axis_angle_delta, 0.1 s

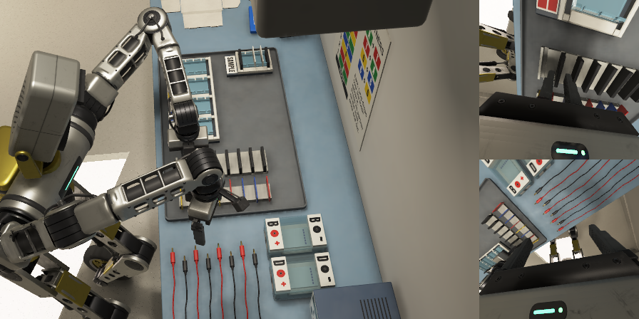R 490 -45 332, 0 0 -100, 0 -100 0, 110. L 320 265 68, 0 1 -100, 92 39 0, 20. Base. Camera 748 -671 1559, -16 54 -83, 96 29 0

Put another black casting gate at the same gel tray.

right position: 0.0 0.0 0.0
left position: 0.1 0.0 -0.2; rotation: -0.80 -0.61 -0.01 0.3
base: 0.0 0.0 0.0
